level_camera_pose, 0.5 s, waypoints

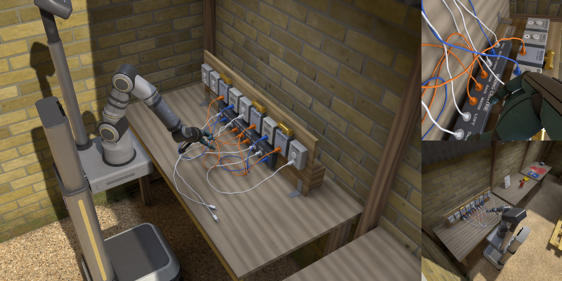R -2 1144 1390, 74 68 0, -1 1 100, 33, tips 13 8 104, 13 71 106, 6 37 63. Base. Camera 1318, -1 63 78, 100 1 0
R500786598574568500499501600033t500500500i500500500m500500500 B500500500

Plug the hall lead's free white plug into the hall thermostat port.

R498807552571565472536501593034t500499500i501500500
